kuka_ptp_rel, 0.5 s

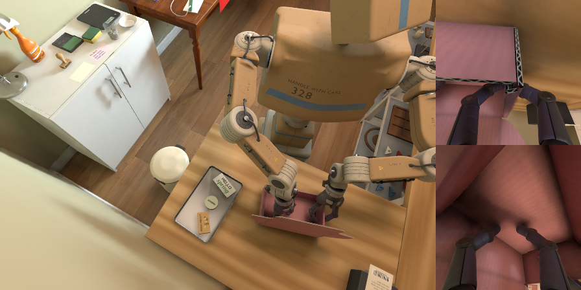R joints 91 1 -113 70 -49 0 21, 487 -19 779, 22 27 -94, -77 64 1, 27, tips 0 -22 146, 0 22 147. L joints 83 11 -102 96 -73 -43 89, 473 115 789, 54 0 -84, -9 99 -5, 9, tips 0 11 144, 0 -14 144. Torso joints 444. Base. Camera 671 -244 1723, -42 -10 -90, -21 98 -1

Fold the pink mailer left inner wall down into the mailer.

R: PTP_REL {A1 0.12, A2 -0.01, A3 0.04, A4 0.02, A5 -0.09, A6 0.07, A7 0.04}
R: GRIP(26.3)
R: SET_index({index_x 0.0, index_y -0.8, index_z -0.9})
L: PTP_REL {A1 14.13, A2 4.62, A3 0.12, A4 2.24, A5 1.38, A6 24.21, A7 -6.77}
L: GRIP(15.7)
L: SET_thumb({thumb_x 0.0, thumb_y 9.5, thumb_z 1.6})
L: SET_index({index_x 0.0, index_y -4.6, index_z 1.7})
SET_torso({t1 -0.9})
